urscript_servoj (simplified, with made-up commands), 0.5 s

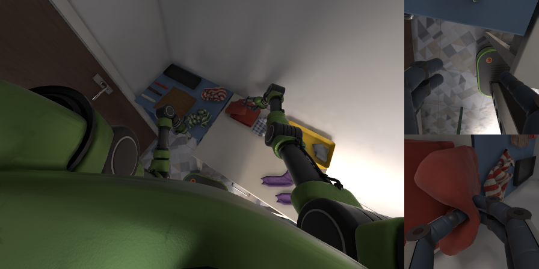R joints -1 44 34 8 -75 -75, 729 -93 876, 20 72 -67, 17 65 74, 2, tips 0 -10 142, 12 9 147, -12 9 147. L joints 16 -10 112 38 -115 76, 372 244 861, 0 2 -100, -18 -98 -2, 75, tips 0 47 146, 12 -45 146, -12 -45 147. Torso joints 689. Base. Camera 90 18 1670, 37 12 -92, 31 -95 0
right: servoj([-0.0216, 0.7704, 0.5892, 0.1355, -1.3160, -1.3163])
right: rq_move(251)
right: set_thumb([0.000, -0.010, 0.142])
right: set_index([0.012, 0.009, 0.147])
right: set_middle([-0.012, 0.009, 0.147])
left: servoj([0.2859, -0.1771, 1.9482, 0.6715, -2.0157, 1.3246])
left: rq_move(104)
left: set_thumb([0.000, 0.047, 0.146])
left: set_index([0.012, -0.045, 0.146])
left: set_middle([-0.012, -0.045, 0.147])
set_torso([0.689])
set_base([0.000, 0.000, 0.0000])

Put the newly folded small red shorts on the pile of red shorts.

right: servoj([0.0008, 0.7933, 0.4956, 0.1273, -1.2577, -1.3457])
right: rq_move(255)
right: set_thumb([0.000, 0.014, 0.129])
right: set_index([0.012, -0.015, 0.133])
right: set_middle([-0.012, -0.016, 0.133])
left: rq_move(102)
left: set_middle([-0.012, -0.046, 0.147])
